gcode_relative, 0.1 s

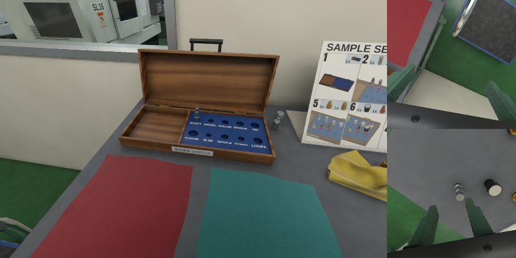R 218 -667 124, 12 -14 -98, 71 70 -1, 43. L 461 382 249, 0 0 -100, 0 100 0, 110. Base. Head -5 40. Camera 242 -7 371, 76 -7 -64, -9 -100 0

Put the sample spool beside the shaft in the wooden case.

T1 G91 G1 X4.2 Y-0.7 Z-6.5 A0.0 B0.0 C-0.3 S43.0
